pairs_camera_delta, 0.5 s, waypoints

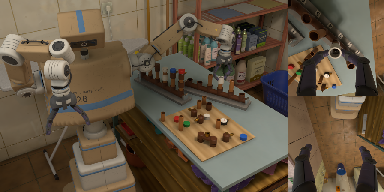R -280 113 1173, 3 84 53, 94 -21 28, 126, tips 0 -74 146, 0 74 147. L 442 -104 1801, 1 84 54, 98 -11 15, 25, tips 0 19 144, 0 -23 145. Base. Camera 1826, -4 -85 -53

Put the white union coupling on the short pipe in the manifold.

R: position x=+0 y=+0 z=+0 rotation rx=+0.0 ry=+0.0 rz=-0.1 | L: position x=+0 y=+14 z=+9 grip=-15 thumb thumb_x=+0 thumb_y=-40 thumb_z=-26 index index_x=+0 index_y=+56 index_z=-42 | base forward=+0 left=+0 turn_left=+0.0
